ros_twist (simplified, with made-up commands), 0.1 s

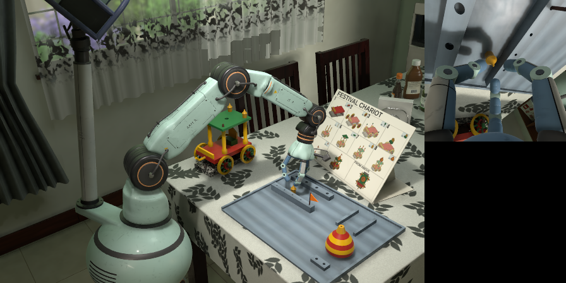R 399 -297 64, -30 10 -95, -90 31 31, 30, tips 0 -23 147, 20 12 147, -20 11 147. Base. Camera -853 -871 961, 71 53 -47, 57 -82 -6

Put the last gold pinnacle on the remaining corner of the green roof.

twist: {linear: {x: -0.008, y: -0.007, z: -0.093}, angular: {x: 0.00, y: 0.00, z: 0.00}}
gripper: {position: 0.031}
thumb: {thumb_x: 0.000, thumb_y: 0.000, thumb_z: 0.000}
index: {index_x: 0.000, index_y: 0.000, index_z: 0.000}
middle: {middle_x: 0.000, middle_y: 0.000, middle_z: 0.000}
cmd_vel: {linear: {x: 0.000, y: 0.000}, angular: {z: 0.00}}
